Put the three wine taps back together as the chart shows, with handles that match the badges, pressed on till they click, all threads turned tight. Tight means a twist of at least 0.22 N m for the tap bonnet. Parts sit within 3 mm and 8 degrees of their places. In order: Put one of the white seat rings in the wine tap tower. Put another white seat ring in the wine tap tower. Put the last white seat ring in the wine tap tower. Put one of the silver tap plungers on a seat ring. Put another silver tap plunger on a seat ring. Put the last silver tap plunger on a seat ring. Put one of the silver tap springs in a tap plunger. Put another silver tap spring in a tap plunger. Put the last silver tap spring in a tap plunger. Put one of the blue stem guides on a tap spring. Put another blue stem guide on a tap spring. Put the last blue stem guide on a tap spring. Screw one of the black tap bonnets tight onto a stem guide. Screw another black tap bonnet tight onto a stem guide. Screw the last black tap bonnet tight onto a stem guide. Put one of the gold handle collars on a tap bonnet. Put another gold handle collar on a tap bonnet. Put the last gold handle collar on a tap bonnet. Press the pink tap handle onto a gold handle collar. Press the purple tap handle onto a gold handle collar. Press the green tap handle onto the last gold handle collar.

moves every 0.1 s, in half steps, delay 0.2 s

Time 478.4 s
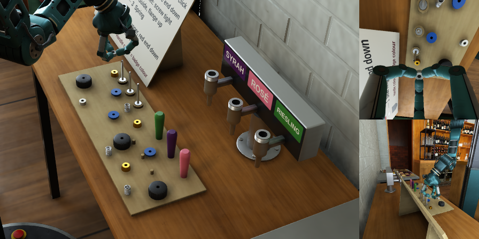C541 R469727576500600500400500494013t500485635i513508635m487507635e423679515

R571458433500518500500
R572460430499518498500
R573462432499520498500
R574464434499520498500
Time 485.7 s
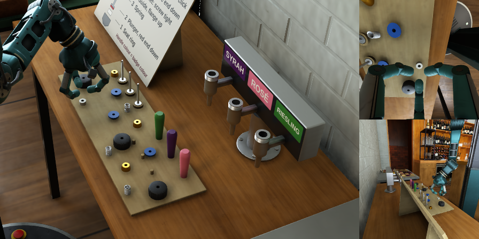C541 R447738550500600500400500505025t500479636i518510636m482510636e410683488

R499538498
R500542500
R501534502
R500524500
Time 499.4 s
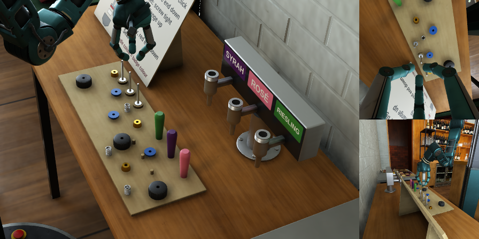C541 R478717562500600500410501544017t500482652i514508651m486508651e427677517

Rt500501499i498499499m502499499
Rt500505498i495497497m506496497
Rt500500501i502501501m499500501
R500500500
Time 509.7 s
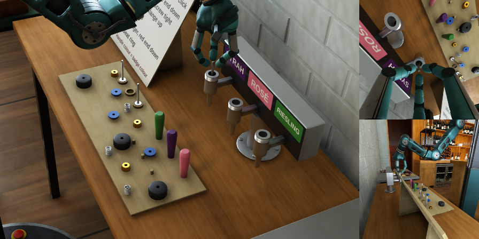C541 R527695535500600500417500556017t500483652i515508652m485508652e458664517

R414496562498492501500
R414512562501492502500
R414520559501492502500
R416526558501492502500
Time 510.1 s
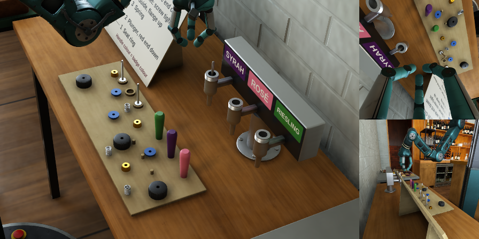C541 R510691547501600500414501551018t500483652i515509652m485509652e448668522

R419530559500492500500
R419536559500492500500
R421540558499492503500
R423548554499492503500
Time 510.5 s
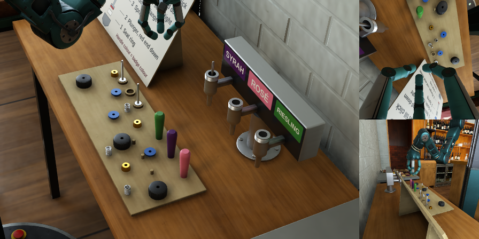C541 R493697560501600500411501546018t500483652i515509652m485509652e438671524

R429554552500492500500
R438568544500492500500
R452576533501494502500
R471568518501496502500
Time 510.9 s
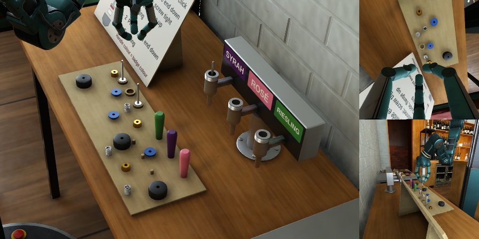C541 R477707571501600499409501540018t500483652i515509652m485509652e429674525

R488552508503496501500
R498530501
R502514499
hold
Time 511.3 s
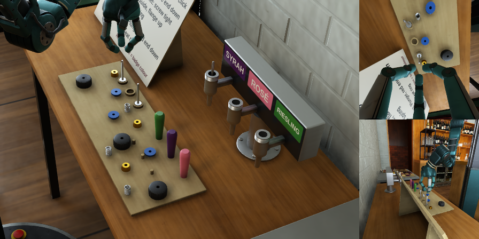C541 R471721575500600500407500537018t500483652i515509652m485509652e426675523

hold
hold
R500520500
R500540500
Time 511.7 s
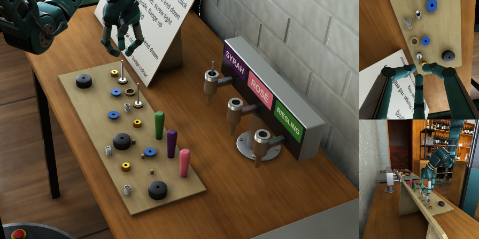C541 R472721575500600500407500537018t500483652i515509652m485509652e427675523

R499544498
R500536500
R500528500
R500518500
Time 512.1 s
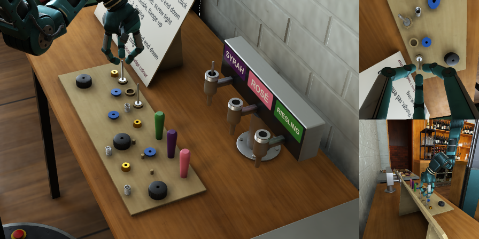C541 R472730575500600500407500537018t500483652i515509652m485509652e426676523

R500508500
hold
hold
hold
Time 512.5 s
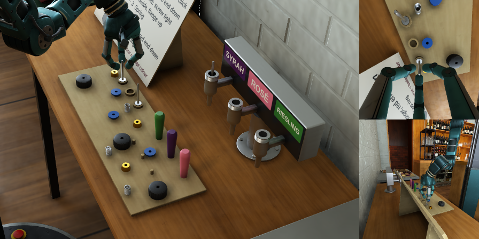C541 R472732575500600500407500537018t500483652i515509652m485509652e426676522

Rt500504500i497498500m504498500
hold
Rt500504500i497498500m504498500
Rt500504500i496498500m504498500
Rt500504500m504498500
Rt500504500i496498500m504498500
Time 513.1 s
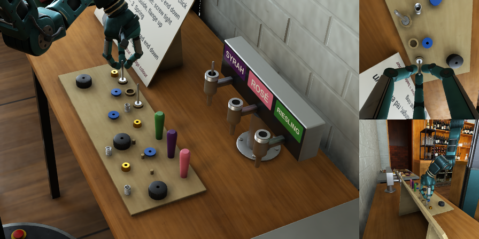C541 R472732575500600500407500537009t500488652i512507652m489506652e426676522

Rt500504500i496498500m504497500
Rt500501500i499500500m501499500
Rt500505497i494496496m507496495
Rt500509494i487493491m513493491
Rt500512493i484491489m516491489
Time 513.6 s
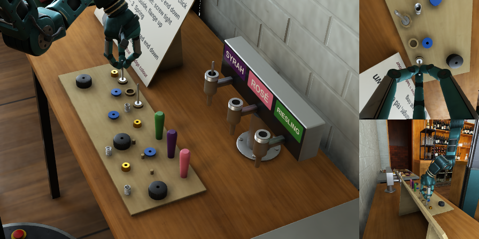C541 R472732575500600500407500537004t500491653i510506653m492505653e426676522

hold
hold
Ri486492491
hold
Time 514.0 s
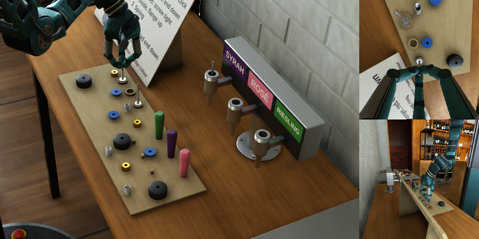C541 R472732575500600500407500537000t500492652i508505652m493504652e426676522

hold
R502472499
R504444495500502500500
R517422482500504500500
R533416467500506500500
R550420452500506500500
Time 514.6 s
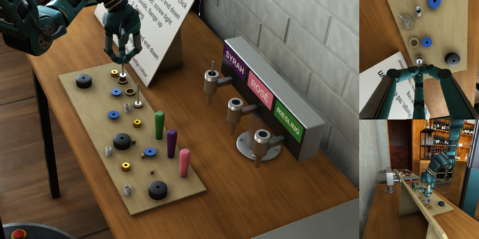C541 R472724574500600500408500538000t500492652i508505652m493504652e427675522

R562432441498506501500
R568442435498506501500
R571448433497506499500
R570452431499506498500
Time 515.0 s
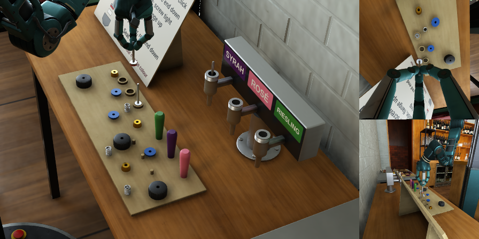C541 R483708564500600501409500542000t500492652i508505652m493504652e433675520

R572454430500506500500
R574458429500506500500
R575462428499506498500
R575462428499506498500
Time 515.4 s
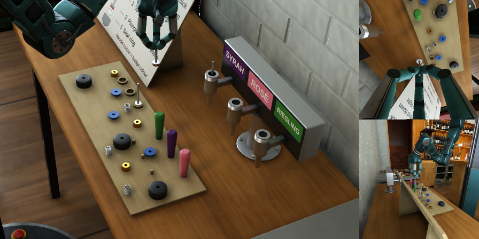C541 R498698549500600500411499546000t500492652i508505652m493504652e442673518

R575464428500508500500
R574468427500508500500
R574470427499506498500
R576470425499506498500
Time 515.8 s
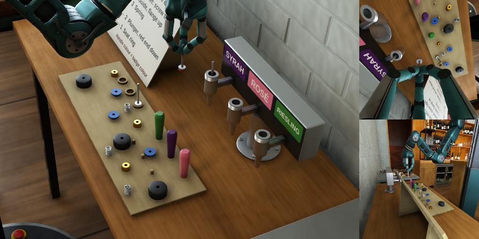C541 R514690533500600501414499551000t500492652i508505652m493504652e453668514

R577474427499506498500
R577480427500506500500
R572488430500506500500
R554504447
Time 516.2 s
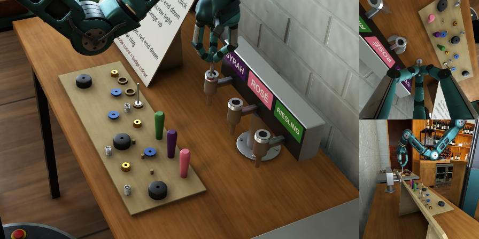C541 R530685517500600500416500554000t500492652i508505652m493504652e465662508

R532518468499502498500
R512518490
R503510498
hold
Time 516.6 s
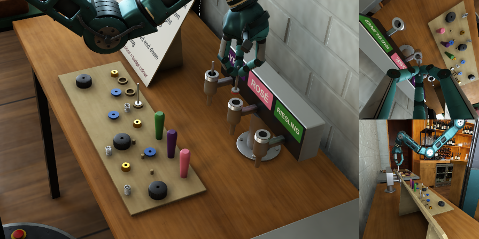C541 R540686507499600500417499556000t500492652i508505652m493504652e469659504

hold
hold
R501514502
R499528503
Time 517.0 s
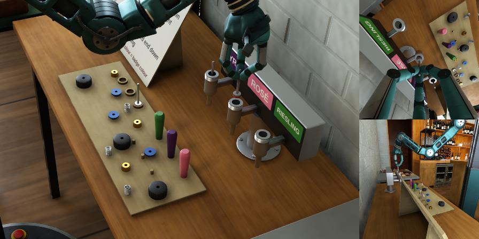C541 R541687507500600500417500556000t500492652i508505652m493504652e469659504

R499528503
R500520500
hold
hold
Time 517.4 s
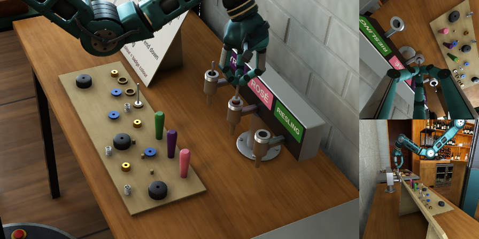C541 R541692508500600500417500556000t500492652i508505652m493504652e467660504

hold
hold
R498514501
R500530500
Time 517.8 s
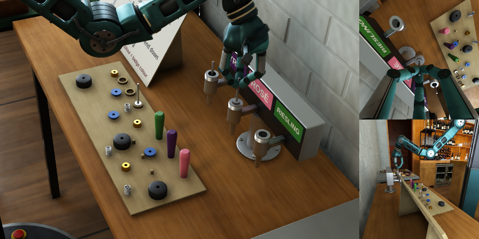C541 R541693508500600500417500556000t500492652i508505652m493504652e467661504

R500536500
R500530500
R500522500
R500514500
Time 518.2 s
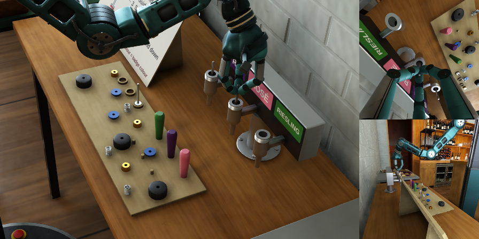C541 R541699508500600500417500556000t500492652i508505652m493504652e465662503

hold
hold
hold
Rt500506497i493495496m507495496
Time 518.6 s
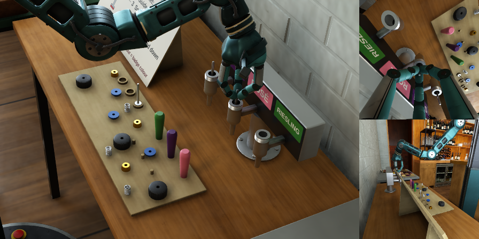C541 R541701508500600500417500556001t500492652i509505652m493504652e465663503

Rt500501500i499500500m501500500
Rt500499500i501500500m499500500
Rt500498500i501501500m499501500
Rt500498499i501501499m498501499
Rt500497499i502501499m498501499
Rt500495500i504502500m495503500
hold
Rt500497501
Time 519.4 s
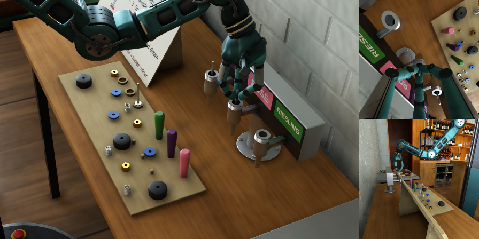C541 R541701508500600500417500556008t500488651i511506651m490506652e465663503

hold
hold
hold
R497474502t500499500i501501500m499501500
R488450508
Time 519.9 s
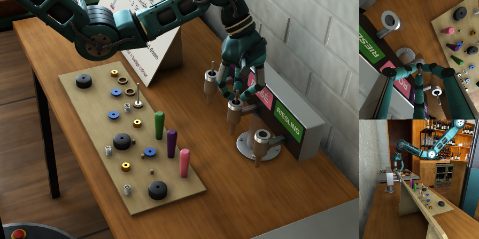C541 R541701508500600500417500556016t500484652i514508652m486508652e465663503

R464446525t500499500
R436460545500498500500
R419480559
R412498563
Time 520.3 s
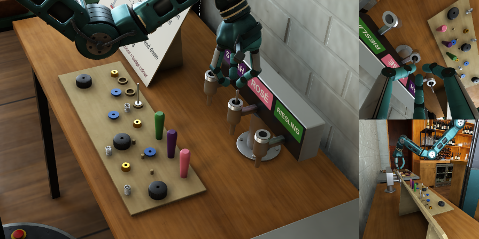C541 R534691513501600500417500556018t500483652i515509652m485509652e462664506

R412512563499498503500
R415520564501496502500
R418526562
R417530560
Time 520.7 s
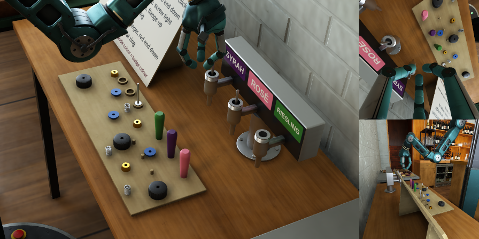C541 R515692527501600500416501554018t500483652i515509652m485509652e451670511

R417534560499498503500
R419540559498496501500
R424548556
R428556551501498502500
